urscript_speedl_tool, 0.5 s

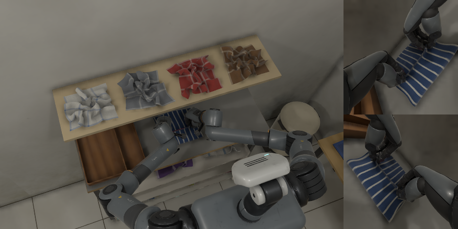R 132 1458 744, 1 100 -2, -65 3 76, 0, tips 17 42 122, 24 57 124, 6 55 124, -13 51 121. L 14 1456 705, 1 100 -3, 0 -3 -100, 0, tips 16 -38 124, 24 -51 125, 6 -50 124, -13 -48 121. Base. Camera 1501, 2 88 48, 100 -3 0

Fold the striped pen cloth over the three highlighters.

speedl(in_tool([-0.003, 0.008, 0.012, 0.06, 0.00, 0.00]), a=5) # right
rq_move(255) # right
set_thumb([0.000, 0.000, 0.000]) # right
set_index([0.000, 0.000, 0.000]) # right
set_middle([0.000, 0.000, 0.000]) # right
set_ring([0.000, 0.000, 0.000]) # right
speedl(in_tool([-0.004, -0.010, 0.012, -0.05, -0.01, 0.00]), a=5) # left
rq_move(255) # left
set_thumb([0.000, 0.000, 0.000]) # left
set_index([0.000, 0.000, 0.000]) # left
set_middle([0.000, 0.000, 0.000]) # left
set_ring([0.000, 0.000, 0.000]) # left
set_base([0.000, 0.000, 0.000])
